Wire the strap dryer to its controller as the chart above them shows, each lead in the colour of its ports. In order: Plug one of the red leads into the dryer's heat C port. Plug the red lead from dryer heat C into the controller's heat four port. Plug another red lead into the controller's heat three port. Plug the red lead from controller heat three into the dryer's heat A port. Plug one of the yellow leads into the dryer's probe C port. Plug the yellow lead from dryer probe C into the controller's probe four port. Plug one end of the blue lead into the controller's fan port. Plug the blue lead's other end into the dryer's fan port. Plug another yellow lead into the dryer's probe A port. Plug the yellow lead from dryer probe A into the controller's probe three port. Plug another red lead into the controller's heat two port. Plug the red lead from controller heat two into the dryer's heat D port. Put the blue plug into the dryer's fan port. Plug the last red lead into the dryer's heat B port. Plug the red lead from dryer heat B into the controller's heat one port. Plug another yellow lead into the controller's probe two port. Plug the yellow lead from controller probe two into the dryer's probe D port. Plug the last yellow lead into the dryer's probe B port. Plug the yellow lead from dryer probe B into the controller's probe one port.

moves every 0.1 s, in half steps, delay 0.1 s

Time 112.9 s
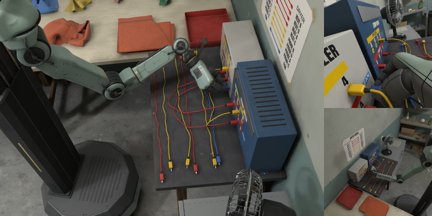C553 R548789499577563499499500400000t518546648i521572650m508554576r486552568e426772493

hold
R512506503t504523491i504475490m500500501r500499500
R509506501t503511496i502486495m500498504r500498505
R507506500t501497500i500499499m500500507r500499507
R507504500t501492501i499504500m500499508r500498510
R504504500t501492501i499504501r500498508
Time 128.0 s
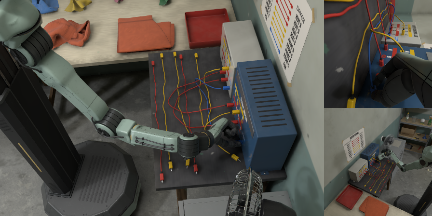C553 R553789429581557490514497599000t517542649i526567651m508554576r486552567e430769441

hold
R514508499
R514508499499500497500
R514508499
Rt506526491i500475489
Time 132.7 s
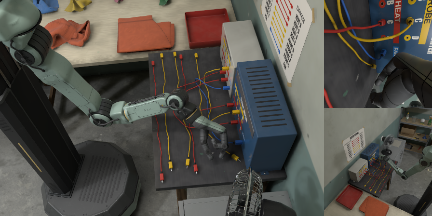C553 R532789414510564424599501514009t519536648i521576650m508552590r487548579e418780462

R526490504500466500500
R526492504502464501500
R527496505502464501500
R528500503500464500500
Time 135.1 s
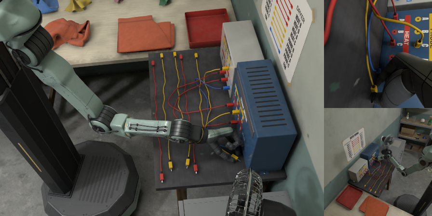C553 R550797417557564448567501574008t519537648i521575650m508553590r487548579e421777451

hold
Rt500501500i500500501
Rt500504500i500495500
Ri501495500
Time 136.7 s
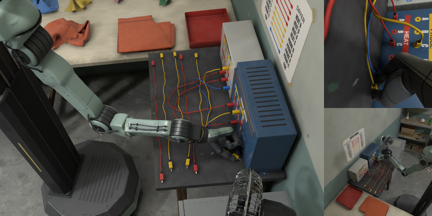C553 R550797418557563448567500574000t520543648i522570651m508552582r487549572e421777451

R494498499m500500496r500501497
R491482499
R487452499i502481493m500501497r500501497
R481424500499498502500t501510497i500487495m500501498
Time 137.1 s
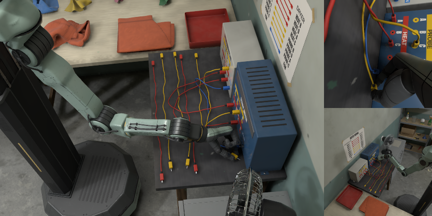C553 R548792417556564448567501574000t520543648i523570651m508552578r487550569e421777451

R479408504499494502500t501508498i500489496m500501498r500501498
R481402505500490500500t502510497i501487495m500501499r500501499
R482400510502486501500t502513496i502485495
R484400518502482501500t503515495i503484494
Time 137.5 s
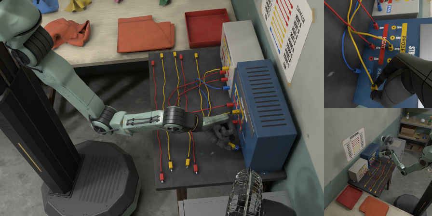C553 R544771419560564452561501579001t520542648i521569650m508554576r486551567e425775448

R489408533500476500500t502517495i503483494
R495422551500470500500
R503454569502466501500
R509486582502464501500i503482493
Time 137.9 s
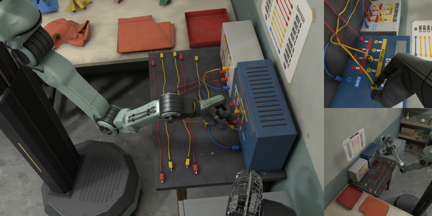C553 R542755431569564466543501590000t520542648i522570650m508554576r486551567e432770446

R510514588502464501500
R506532590502466501500
R500542589502466501500
R495546586502466501500
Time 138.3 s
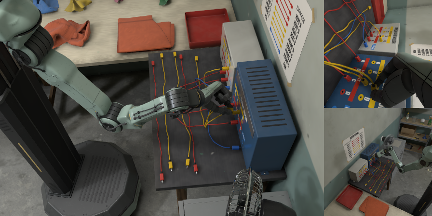C553 R544761451575564486518501598000t520542648i522569650m508554576r486551567e432770450

R490542583502464501500
R489538577503466499500
R494530564501478498500
R500520554500490500500
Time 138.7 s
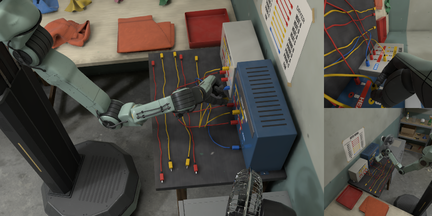C553 R542769467577564503496500600000t520542648i522569650m508554576r486551567e431772453

R510510534t502511496i501488496
R517504515502498501500t502506498i501492498m500500499
R512500503
hold
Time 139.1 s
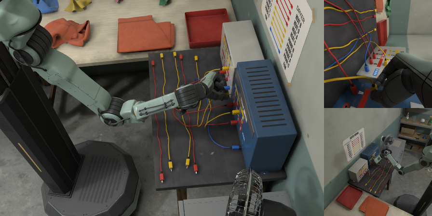C553 R545771474576564505493500600002t520541648i522570651m508554575r486551567e432771456

hold
R499500502
Rt501509498i501491497m500500501
R508500502500506500500t502512497i502488496
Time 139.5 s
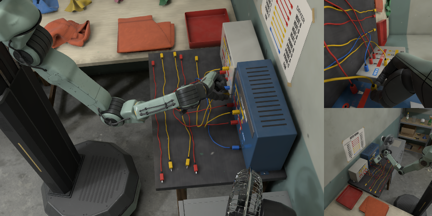C553 R545771474576564505493500600002t520541648i522569651m508554575r486551567e432771456

R514500504499512497500t502513496
R511500504499510497500t502514496i502486496
R508500502t502515495i502485495
R507500500t502513496i502486495
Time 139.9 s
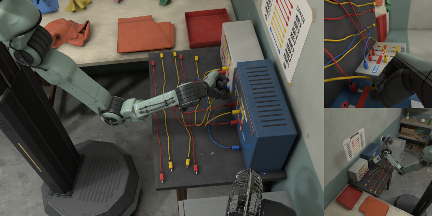C553 R547771475577564500499500600001t520542648i521569651m508554576r486551567e432772457

R507500500499500497500
R509500501
R509502501501500498500t502516495i503484494
R507502500501500498500t501519494i503481493
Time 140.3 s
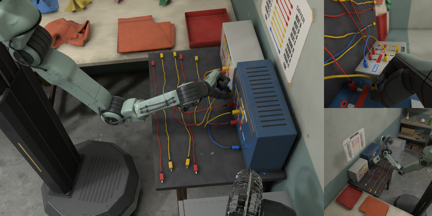C553 R548771475578563500499500600001t521542648i522569650m508554576r486551567e433771457

Rt501522492i504478491
Rt501525491i504476490
Rt502527489i505473488
Rt503528489i506472488
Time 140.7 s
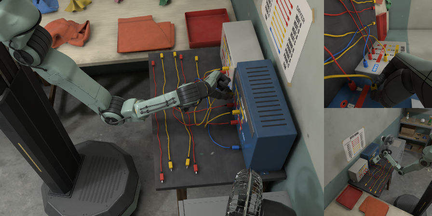C553 R549771475578562500499500600000t520542648i522569650m508554576r486551567e433771457

hold
R504500500
R508500498
R511500497
R514500499
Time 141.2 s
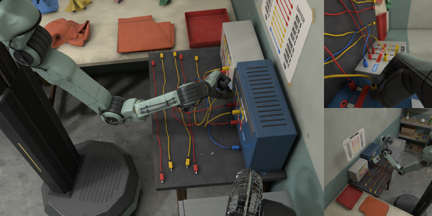C553 R549771475578562501499500600000t521542648i521569650m508554576r486551567e433771457

hold
hold
hold
R515502498500500496500
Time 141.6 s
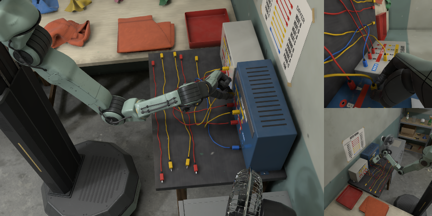C553 R549771475578563501499500600000t521542648i521568650m508554576r486551567e433771457

R519504495500500493500
R519504495
R521502496
hold
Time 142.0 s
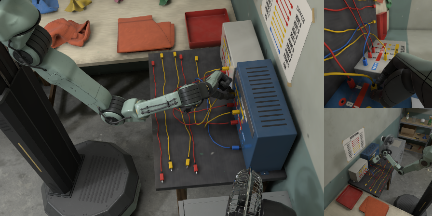C553 R551771475579561501499500600000t521542648i521568650m508554576r486551567e434771457

Rt502528489i506471487
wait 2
R513502498t501514496i503485495
R510502499t501500500i500499500
R507502500t500499500i500501500
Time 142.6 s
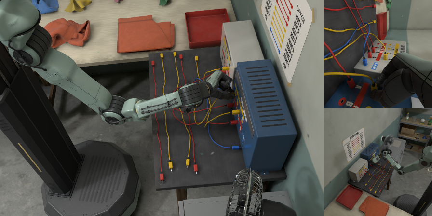C553 R551771475580561501499500600001t521541649i522569651m508554576r486551567e433771457

R506504501
R504502500t500500499i500501500
R500498500i499502500
R495486501t500497500i499506500m500500501r500500501
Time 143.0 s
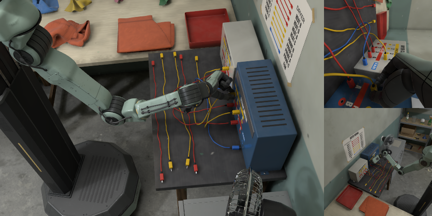C553 R551771475580560501499500600004t521539648i522570650m508554576r486551567e433771457

R489472503501502503500t499496500i499508499m500501504r500498506
R484468507501510510500t498496500i499505500m500499508
R484470511500518519500t499499500m500499505r500499506
R484472516500522523500t499501500i500499500m500498507r500499506
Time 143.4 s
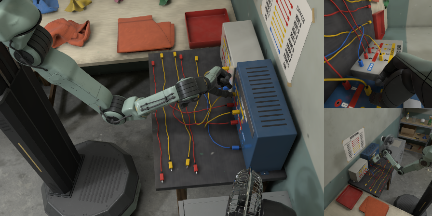C553 R547765476575566495506500600011t520535648i521577650m508553583r487549573e435770459

R482474522502524527500m500499506r500499506
R482482526504524528500i500499500m500499505
R481486528505524526500t500501500m500500503
R480492533507524527500r500500501
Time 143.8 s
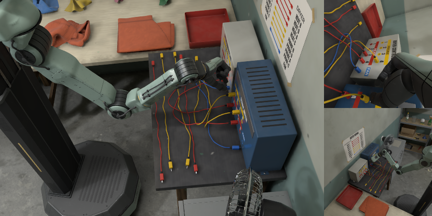C553 R542761481558580485525501597009t520536648i521576650m508552588r487548579e440767463

R480494537509524528500
R481498540510526527500
R480504541511526525500
R481506542512524523500
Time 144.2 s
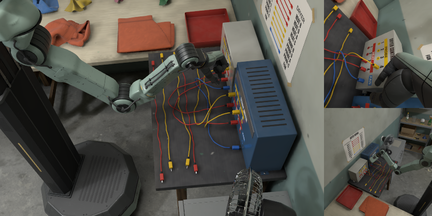C553 R537762489537591482543501590008t520537648i521576650m508552589r487548580e443764469

R481508542513524524500
R480510544513524524500
R481512547514524523500
R484514546517524522500
